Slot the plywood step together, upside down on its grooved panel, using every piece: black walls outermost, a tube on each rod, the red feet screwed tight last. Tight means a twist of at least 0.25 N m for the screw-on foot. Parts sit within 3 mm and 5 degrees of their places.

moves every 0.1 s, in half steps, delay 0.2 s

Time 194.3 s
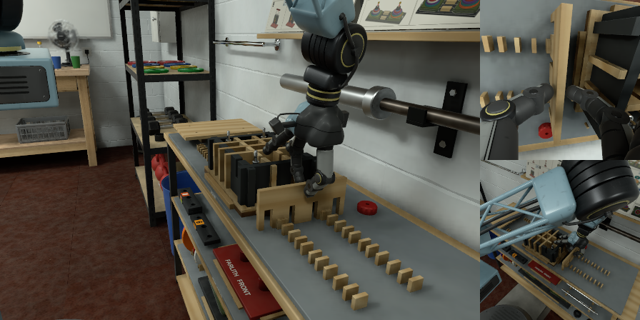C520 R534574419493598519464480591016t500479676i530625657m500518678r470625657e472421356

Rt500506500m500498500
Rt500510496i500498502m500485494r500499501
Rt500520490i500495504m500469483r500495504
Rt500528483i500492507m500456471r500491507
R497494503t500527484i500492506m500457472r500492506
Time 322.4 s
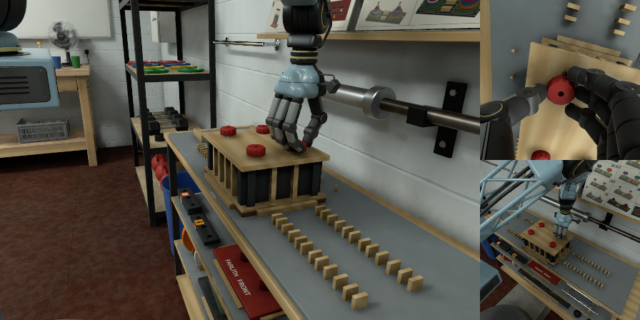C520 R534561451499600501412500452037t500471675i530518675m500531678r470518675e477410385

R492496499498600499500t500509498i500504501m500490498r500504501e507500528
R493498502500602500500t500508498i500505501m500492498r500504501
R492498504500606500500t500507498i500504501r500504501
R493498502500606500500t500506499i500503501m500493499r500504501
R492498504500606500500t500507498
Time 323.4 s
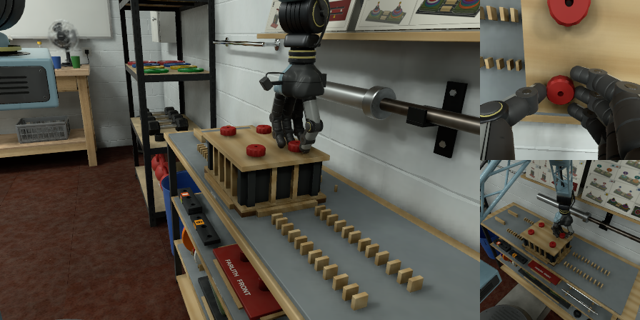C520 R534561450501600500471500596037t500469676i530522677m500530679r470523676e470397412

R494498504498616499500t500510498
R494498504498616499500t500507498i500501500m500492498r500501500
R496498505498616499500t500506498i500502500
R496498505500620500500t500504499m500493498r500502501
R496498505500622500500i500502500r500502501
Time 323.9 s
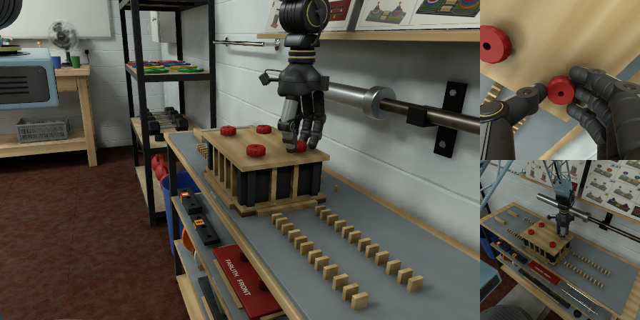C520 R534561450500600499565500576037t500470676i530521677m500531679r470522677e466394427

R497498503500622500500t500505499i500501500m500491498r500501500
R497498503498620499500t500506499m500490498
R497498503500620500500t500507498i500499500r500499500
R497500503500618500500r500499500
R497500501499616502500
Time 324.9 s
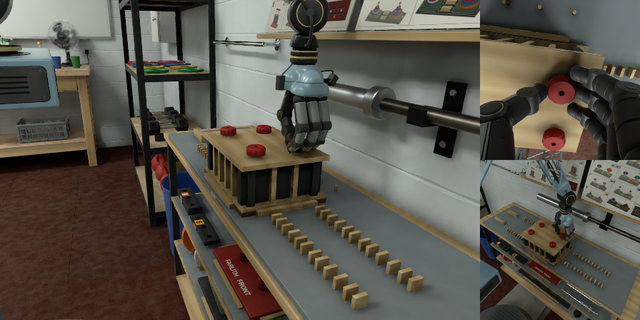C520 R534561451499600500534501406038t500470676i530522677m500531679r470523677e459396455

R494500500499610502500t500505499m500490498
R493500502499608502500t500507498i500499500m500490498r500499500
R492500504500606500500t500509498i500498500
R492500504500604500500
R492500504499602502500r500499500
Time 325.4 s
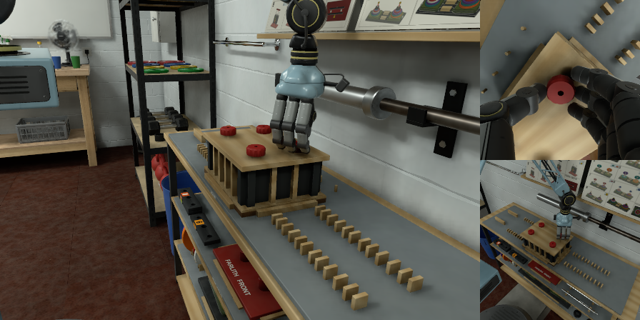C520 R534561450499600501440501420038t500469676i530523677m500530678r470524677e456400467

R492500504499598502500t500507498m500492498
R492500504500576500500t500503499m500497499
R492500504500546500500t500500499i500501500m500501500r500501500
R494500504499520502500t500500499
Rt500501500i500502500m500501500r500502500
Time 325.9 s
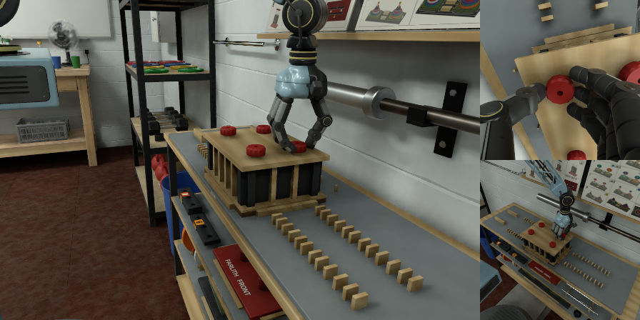C520 R534561450501600502400501493038t500468676i530521677m500530678r470522677e452406479

Rt500501500i500502500m500502500r500502500
Rt500499500i500503500m500503500r500503500
Rt500495500i500507500m500506500r500507500
Rt500493500i500511501m500506500r500510501
Rt500493500i500510501m500503500r500509501
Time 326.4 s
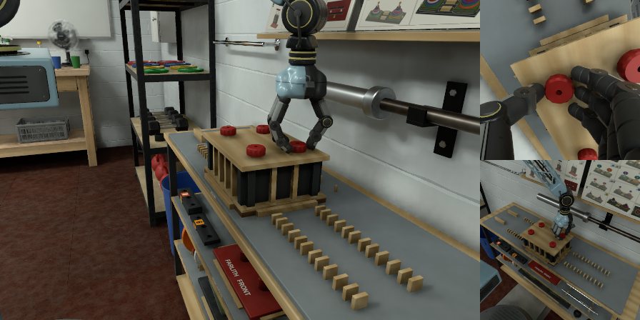C520 R534561450500600502400500503043t500466676i530523677m500532678r470525677e452407481

R497496501499478497500t500498500i500506501m500499500r500505501
R497496501499440497500t500498500i500505500m500501500r500505500
R497496501500410500500t500501500
R498498499500398500500
R500498500500396500500
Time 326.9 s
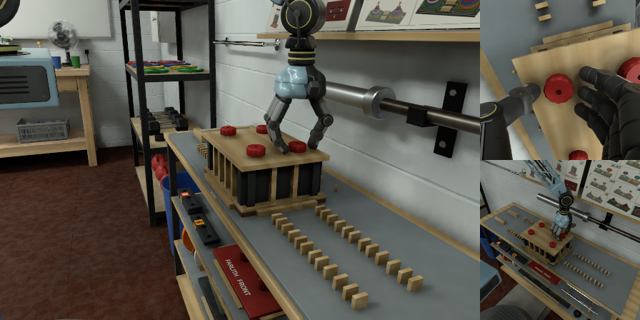C520 R534561451501600501401501484053t500460676i530535678m500536678r470535678e452405478

R496496501500396500500
R497494503501394498500
R497496503501392498500
R497498501500390500500
R497496501500390500500
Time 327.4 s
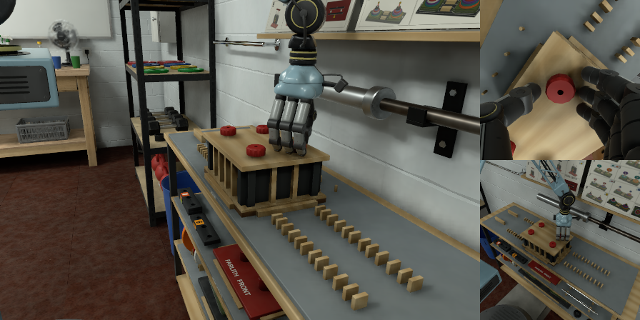C520 R534561451499600501454500411054t500461676i530537678m500538678r470538678e456400466

R497496501500388500500
R496496501500386500500
R496498501500386500500
R497498501500386500500
R498498499500386500500
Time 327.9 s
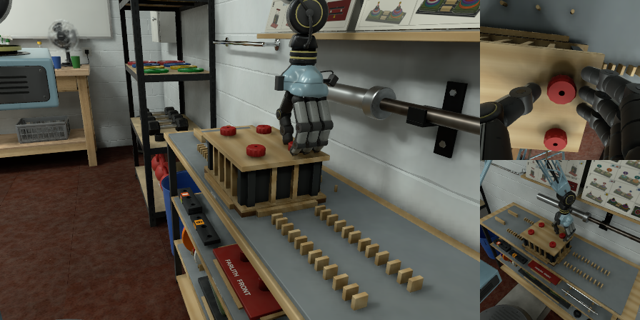C520 R534561451499600500550500413054t500461676i530537678m500538678r470538678e460396453

R497496501500386500500
R496496501500384500500
R497496501500382500500
R497498501500384500500
R497498501500386500500
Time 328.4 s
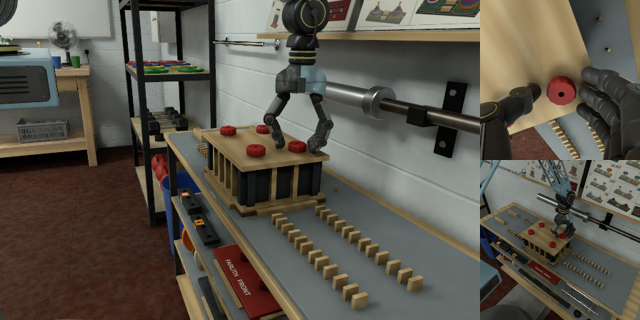C520 R534561450500600499600500498054t500461676i530537678m500538678r470538678e463394440

R497498501500386500500
R497498501500386500500
R497498501500386500500
R497498501500386500500
R497498501500388500500
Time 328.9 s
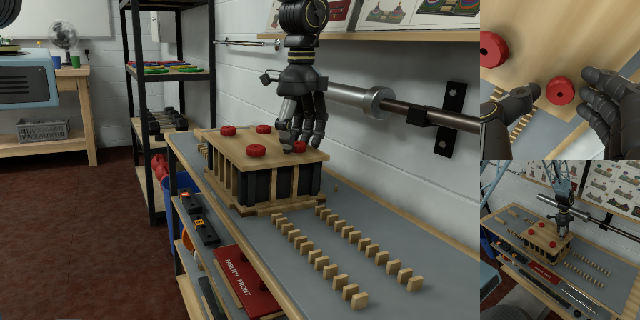C520 R534561450501600499553501585054t500461676i530537678m500538678r470538678e467394426

R496498501500390500500e542544413
R496498501500392500500
R498498499500396500500
R497498501500398500500
R497500503500398500500
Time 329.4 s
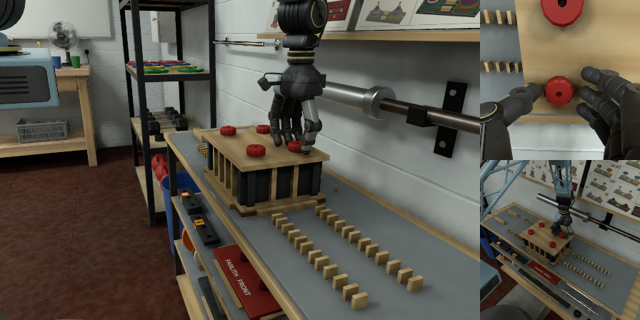C520 R534561450501600500457501590054t500461676i530537678m500538678r470538678e470397410

R497498501500400500500
R497500501500400500500
R497498501500400500500
R497498501500402500500t500504500i500497500m500496500r500497500
R497498501500404500500t500507500i500493500m500492500r500493500e533566427
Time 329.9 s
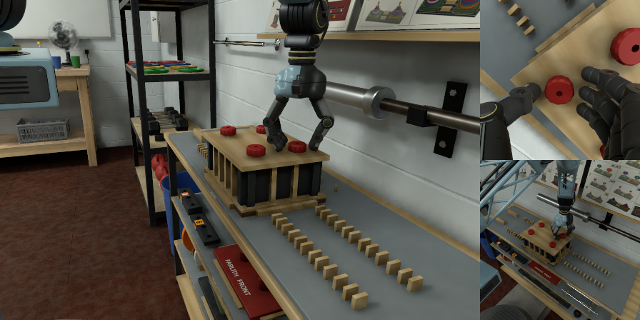C520 R534561451501600501402500521054t500461676i530537678m500538678r470538678e474403396

R497500501500410500500i500490500m500494500r500490500
R497498501500442500500t500505500i500495500m500494500r500495500
Rt500501500i500495500m500495500r500495500
Rt500504499i500499500m500497499r500499500
R494498504500500500500t500512497i500496499m500493498r500495499
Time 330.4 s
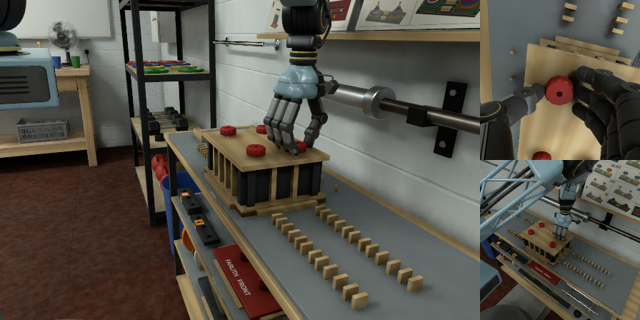C520 R534561450499600501415500447042t500466676i530529678m500531678r470530678e477411384

Rt500520494i500492498m500490497r500492498
Rt500522492i500492497m500489496r500492497
R495498502500506500500t500522493i500492498m500486496r500492498
R493498502500538500500t500520493m500485496
R491496501501574498500t500518494r500498500
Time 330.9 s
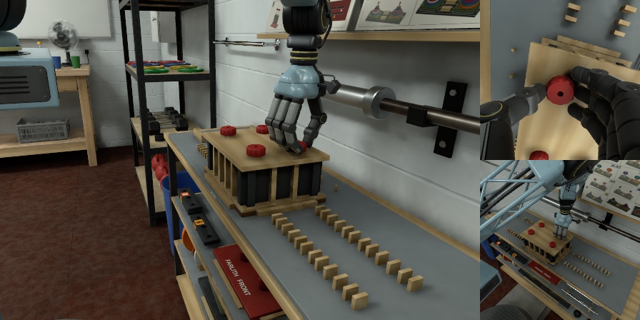C520 R534561451499600501416500446038t500469675i530522676m500531678r470522676e477411384

R491496501501594498500t500516495i500500501
R492496499500600500500t500514496i500502501m500486497r500502501
R492496499500602500500t500513496i500503501m500487497r500503501
R492496504498604499500t500512497m500488498r500503501
R492496504498604499500t500510498i500503501m500489498r500503501
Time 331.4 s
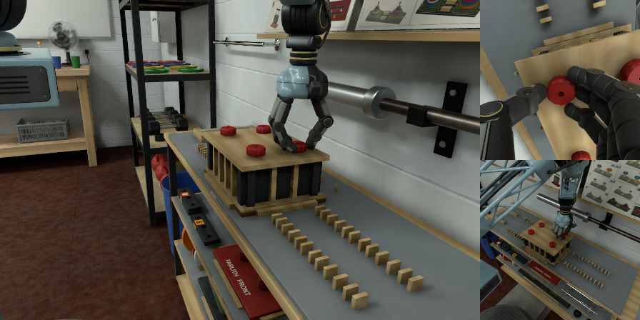C520 R534561450500600502400500502038t500470675i530518676m500531678r470518675e475405392

R492496504500604500500e509506533
R492498504500606500500t500510497m500490498
R495498502500608500500t500510497i500502500m500491498r500502500
R495498502498608499500t500509497
R494498504498610499500t500508498m500492498
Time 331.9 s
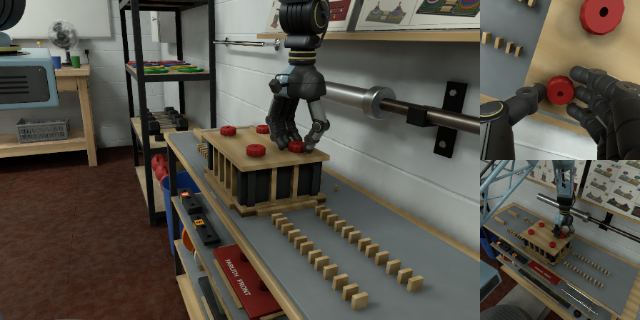C520 R534561450501600501441500580039t500469676i530522677m500531679r470522677e472399406

R494496504498614499500t500509497m500491497
R494496504500616500500t500512497i500499500m500489498r500499500
R494498504500616500500t500513496i500498499m500488497r500498499
R497496503498616499500t500514496i500497499r500497499
R496496505498618499500m500487497r500498500
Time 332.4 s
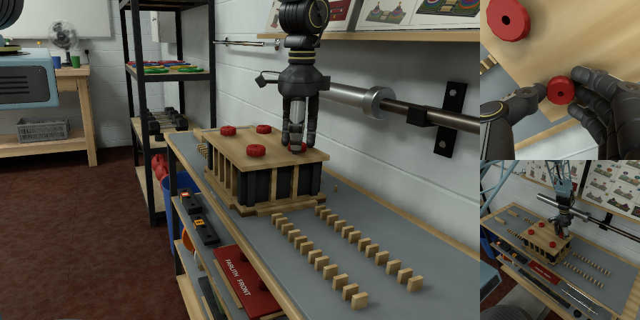C520 R534561450501600499534500594038t500469676i530523677m500531678r470523677e468395422

R498496506498620499500t500511497i500499500
R499496504500620500500t500510497m500488497
R499496504500620500500t500508498i500501501m500489498r500501501
R497496503498620499500t500507498i500502501m500490498r500502500
R497498501498620499500t500506498m500491498
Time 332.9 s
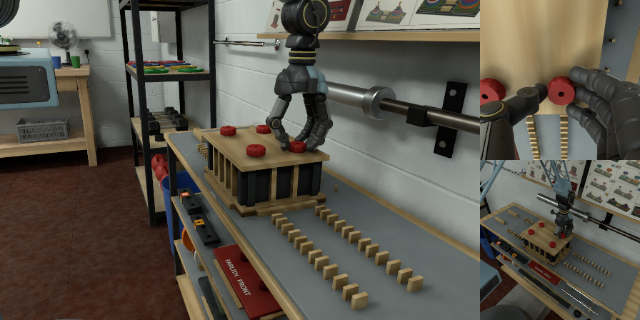C520 R534561450499600499598501519038t500471676i530521676m500532679r470521676e464394436

R497498501498620499500t500505498i500502500r500502500
R496496501500618500500t500504499i500502501r500502501
R497496501500616500500t500505499m500490498e520532533
R496498501499614502500t500508498i500499500m500489497r500499500
R495498502499614502500
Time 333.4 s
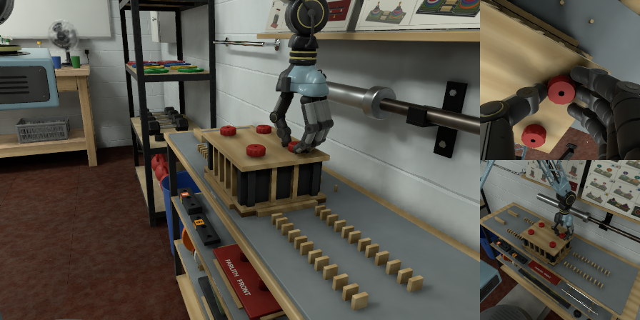C520 R534561450499600500564501423038t500470676i530523677m500532679r470523677e460396451

R497498503500614500500t500508498r500499500
R495496502498612499500t500507498m500492498
R496496501498608499500t500505498i500501500r500501500
R496498501500606500500t500504499m500493499
R496498501500606500500r500501500
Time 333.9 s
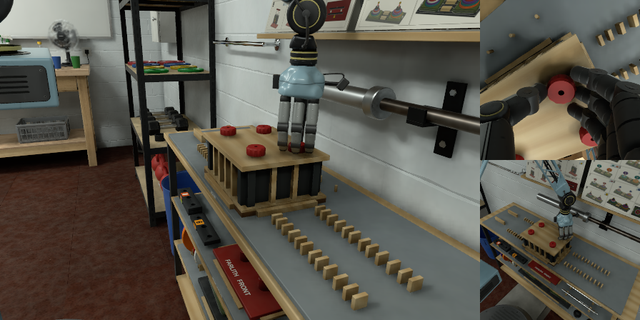C520 R534561450499600501477501403037t500470676i530523677m500531678r470523677e457399463

R496498501499604502500t500506498m500492498
R496498501497600501500t500509498i500499500r500499500
R496498501498594499500t500507498m500495499
R496498501498568499500t500502500i500499500m500498500r500499500
R494498500500538500500t500499500i500501500m500501500r500501500
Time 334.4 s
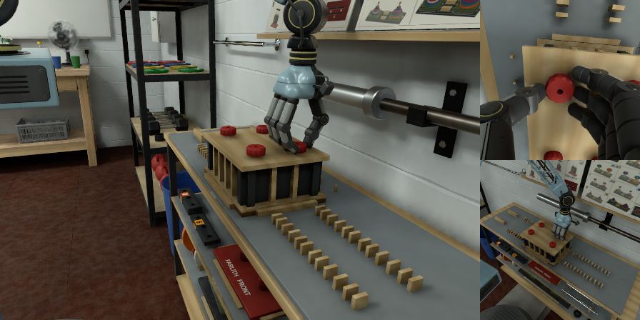C520 R534561451500600502405500469037t500469676i530523677m500529678r470524677e453404476

Ri500502500r500502500
Rt500499500m500502500
Ri500502500r500502500
Rt500498500i500504500m500504500r500504500
Rt500494500i500509501m500506500r500509501
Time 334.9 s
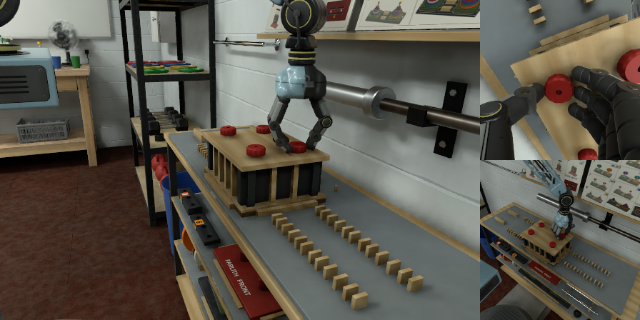C520 R534561450501600501400501503041t500466676i530524677m500530678r470525677e452406481

Rt500493499i500510501r500509501
R497496501500498500500t500499499i500503500m500499499r500503500
R497496501500468500500t500499499i500504500m500501499r500503500
R497496501500430500500t500499500i500504500m500503500r500504500
R497498501500406500500r500505500
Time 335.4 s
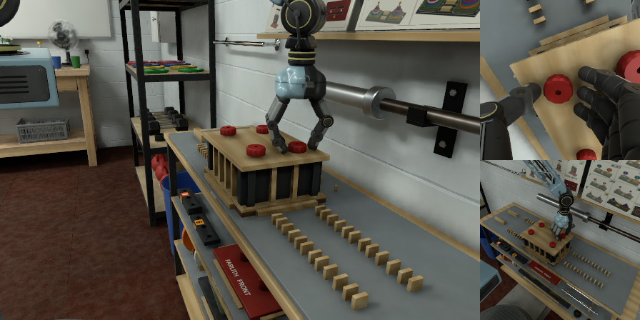C520 R534561450500600501400500500050t500461676i530533678m500534678r470533678e452406480

R499498502501398498500t500499500i500503500
R499496502501396498500m500501500
R497496501500394500500
R497496501500392500500
R497496501500390500500
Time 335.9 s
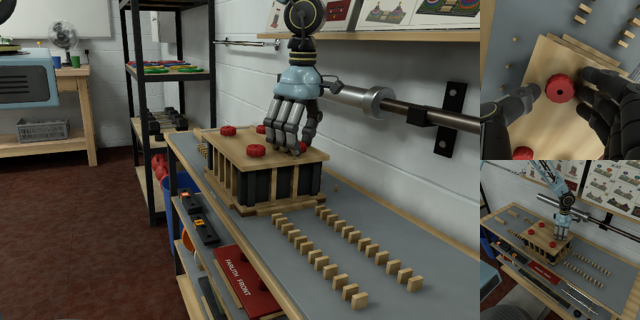C520 R534561450499600501434501425054t500460676i530537678m500538678r470537678e455401470

R497496501501390498500
R495496502501390498500
R495498502500388500500
R497496501500386500500
R497496501500386500500
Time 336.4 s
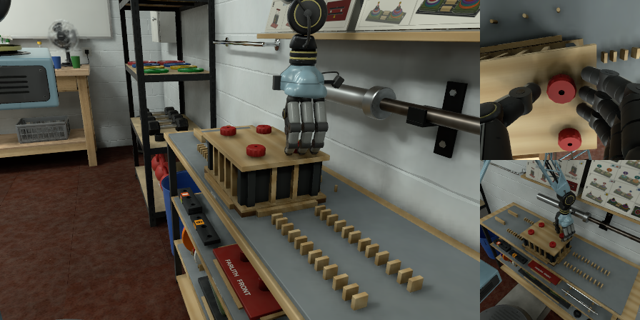C520 R534561451499600500527500404054t500460676i530537678m500538678r470538678e459397457

R496498499500386500500
R497498501500386500500
R497498501500386500500
R497496501500384500500
R496496501500382500500
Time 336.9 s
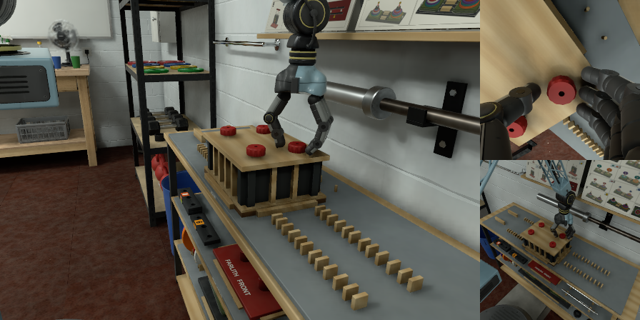C520 R534561451499600499596500473054t500460676i530537678m500538678r470538678e462395444

R497496501500384500500
R497498501500386500500
R497498501500386500500
R497498501500386500500
R497498501500386500500
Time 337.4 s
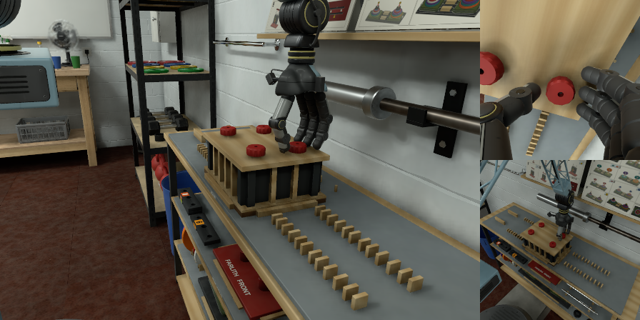C520 R534561451500600499572501569054t500460676i530537678m500538678r470538678e465394431

R497498501500388500500e543540411
R497498501500388500500
R496498499500390500500
R497498501500394500500
R497498501500396500500
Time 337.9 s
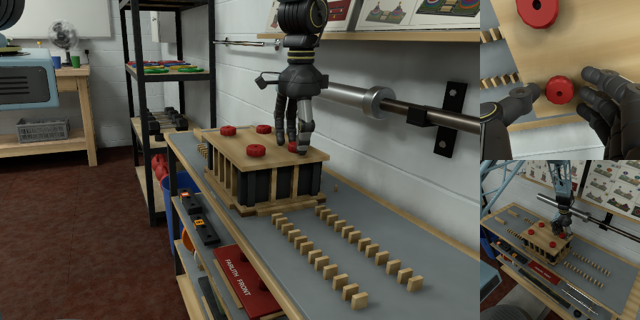C520 R534561451501600500479501598054t500460676i530537678m500538678r470538678e469396415

R497500501500396500500
R496500501500398500500
R497498501500400500500
R497498501500402500500
R497498501500402500500t500501500i500499500m500499500r500499500
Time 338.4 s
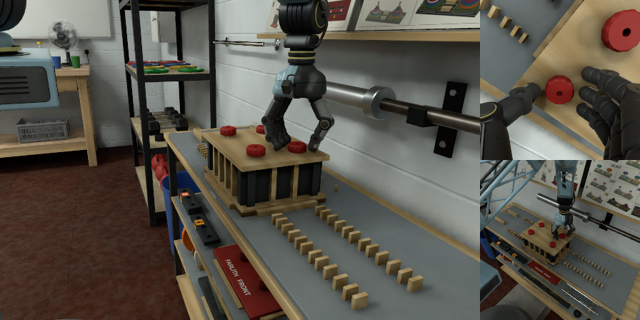C520 R534561451501600501409500542054t500460676i530537678m500538678r470538678e473401400

R497500503500402500500t500504500i500496500m500495500r500496500
R497498503500402500500t500508500i500492500m500492500r500492500
R497498501500418500500t500510500i500490500m500495500r500490500
R497498501500454500500t500505500i500496500m500495500r500496500
Rt500499500i500496500m500495500r500496500
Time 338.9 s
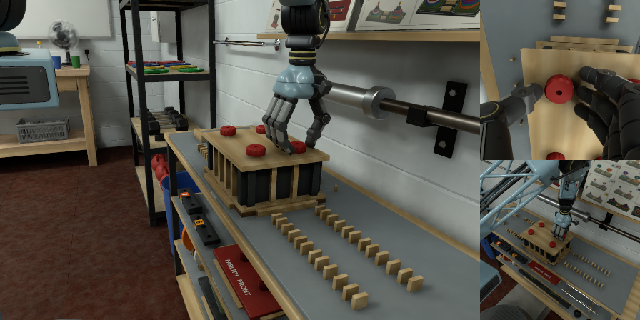C520 R534561450500600501410500457044t500465676i530532678m500532678r470533678e476408387

Rt500504499i500499500m500498500r500500499
Rt500511497i500496499m500496499r500496499
Rt500519494i500493498m500492497r500493498
Rt500521493i500492497m500490497r500492498
R496496501500514500500t500525490i500490497m500486496r500490497e517528483
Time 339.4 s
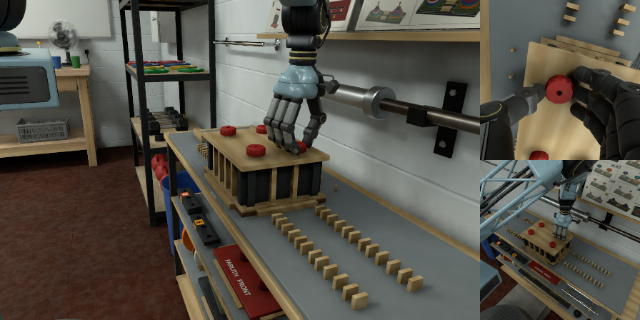C520 R534561451499600501416500446037t500469676i530526677m500529678r470527677e477410385

R494496500500550500500t500526490m500484495r500492498
R492496499501582498500t500528489i500492498m500480494r500492498
R491496501499596497500i500494499m500479494r500494499
R490496498498600499500m500478494
R490496498500602500500t500527489
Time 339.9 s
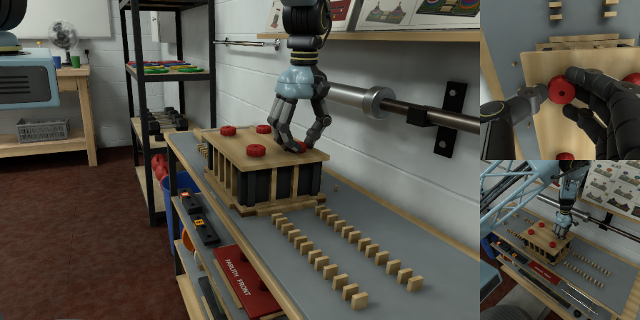C520 R535561451500600502402501482035t500473675i530514674m500531678r470514674e476408388

R489496500500602500500m500477494
R489496502500602500500e507504532
R490496505498604499500e506504536
R490496505498606499500e506504541
R489496507498610499500m500477493e508504543
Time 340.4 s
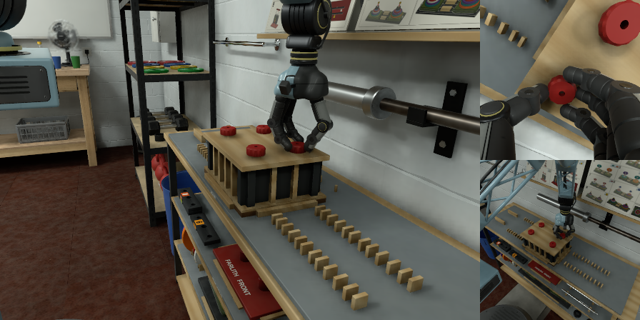C520 R535561450500600501424499565035t500473675i530512674m500531678r470512673e473401401

R491496507498612499500
R491496507498612499500
R493494508498612499500
R493494508498612499500
R495496509498614499500
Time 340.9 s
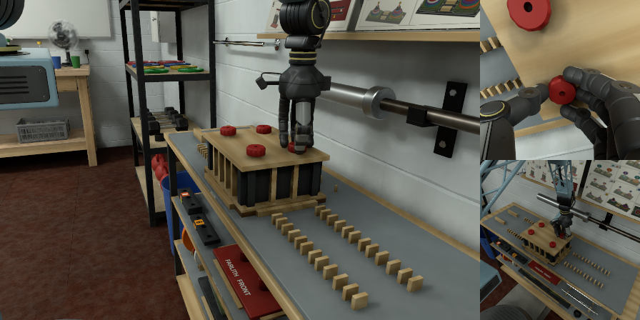C520 R534561450500600500511500599035t500473675i530512674m500531678r470512673e470397415

R495494509498618499500
R497494508498618499500
R499494508498618499500
R500494506498618499500
R500494506499618502500
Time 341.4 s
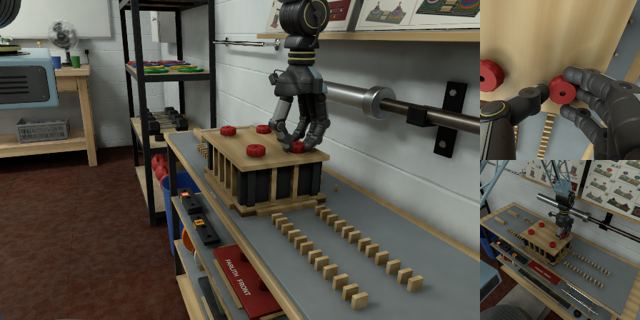C520 R533561450500600499590500543035t500474675i530512674m500532678r470512673e466394430

R501494504499618502500
R501494503500618500500t500525490i500497499m500475493
R501494503498618499500
R499494502499618502500
R500494500499618502500
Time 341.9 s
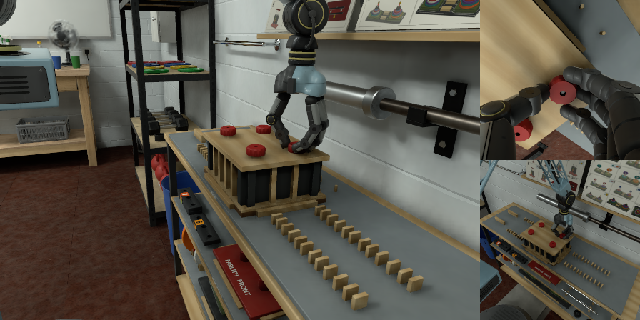C520 R533561451499600500583500445035t500474675i530512674m500532678r470512673e462395445

R498496499500618500500t500527489i500495498m500472492r500498500
R496496499500618500500
R497494497500616500500
R495496496500614500500
R493496495500610500500
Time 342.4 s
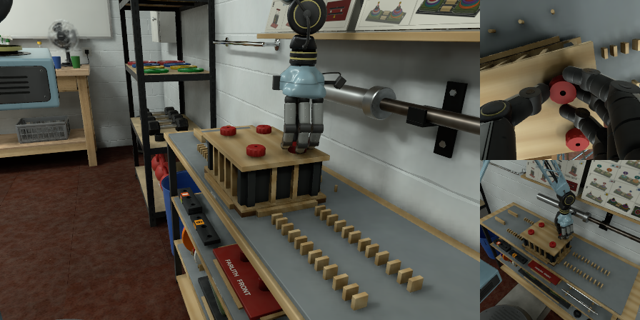C520 R534561451499600500495500400035t500474675i530512674m500532678r470510673e458398459

R492496497502608501500
R491496497500606500500
R489496500500606500500
R489496502500584500500
R487496502500552500500
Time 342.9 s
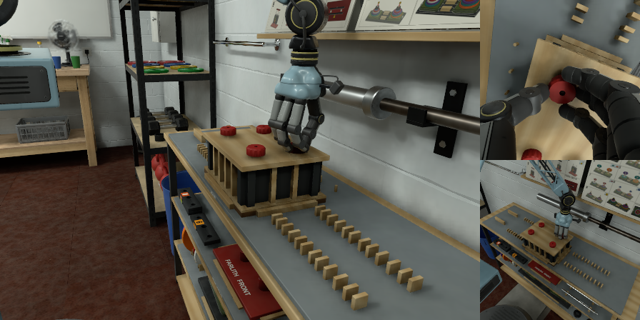C520 R535561451500600501417501445035t500474676i530510674m500532679r470510673e455402472

R487496500500526500500i500499499
hold
hold
Rt500519493i500499500m500481495
Rt500505499i500499500m500495499
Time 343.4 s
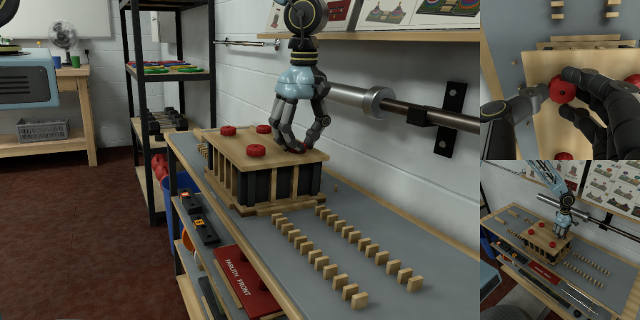C520 R535561450500600501404501472035t500473676i530510673m500532679r470510673e453405477

Rt500499500i500501500m500501500
R489496502r500501500
Rt500501499i500502500m500502500r500502500
Rt500502499i500502500m500502500
Rt500500499i500505500m500504500r500504500
Rt500496499i500517503m500506500r500514503
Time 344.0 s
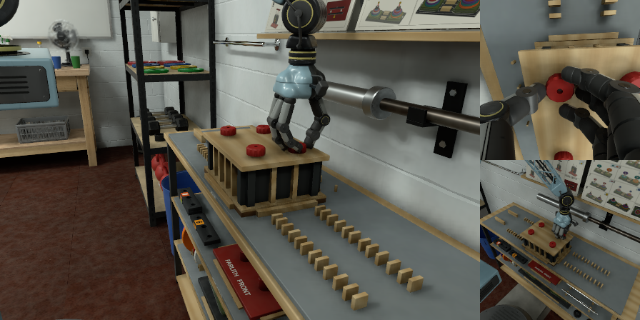C520 R534561451500600501404501474041t500468677i530510673m500533679r470510673e453404477

Rt500492499i500524504m500508500r500521504
Rt500492499i500520504m500505499r500519504
Rm500502499r500513502
Rt500499500m500499499
R497492501i500503500m500499500r500505500
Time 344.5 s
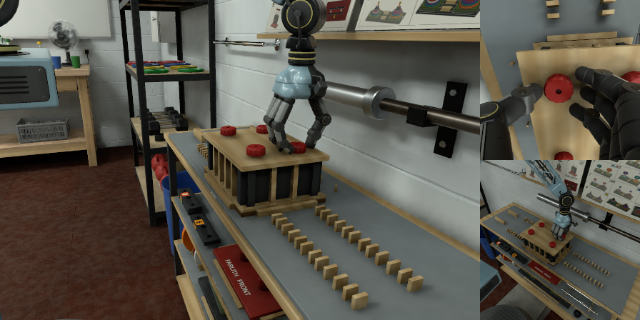C520 R534561450500600501403501475055t500462676i530531677m500540679r470529677e453405477

R497476501500494500500i500502500
R495466502500480500500m500499500
R491470501500454500500m500498500
R485484501500428500500
R485490501500412500500
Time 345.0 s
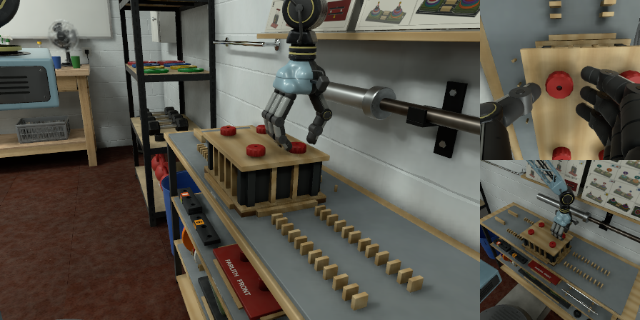C520 R534557451500600502405501469056t500461675i530537678m500540678r470537678e451402476

R484492498501406498500
R483492500501406498500
R482492498500406500500
R484490498500406500500
R484490496500406500500
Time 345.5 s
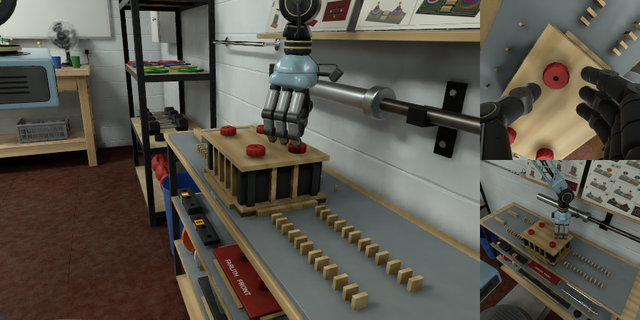C520 R530555450500600501451501413054t500461675i530537678m500538678r470537678e451395465

R483490494500406500500
R483492494500404500500
R483492494501404498500
R483494494500406500500
R483492494500406500500
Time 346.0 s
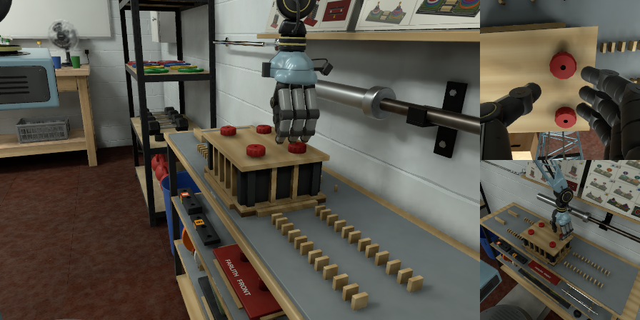C520 R527554449499600500534501406054t500461675i530537678m500538678r470537678e452390453

R483494494500406500500
R481492493500406500500
R481492493500406500500e535510432
R481494493500406500500e535512432
R484496492500406500500
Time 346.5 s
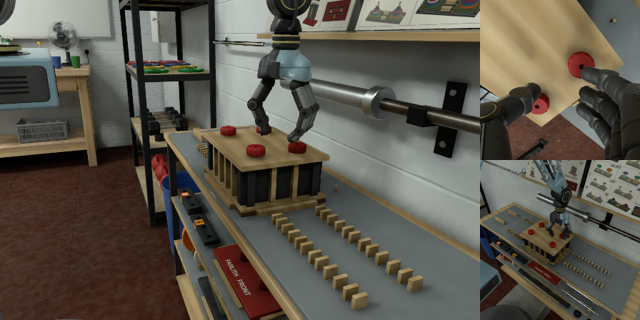C520 R523553447499600499593501463054t500461676i530537678m500538678r470537678e452386441

R483496494500406500500
R481496495500406500500
R481496495500406500500
R483496494500404500500
R482498496499404502500
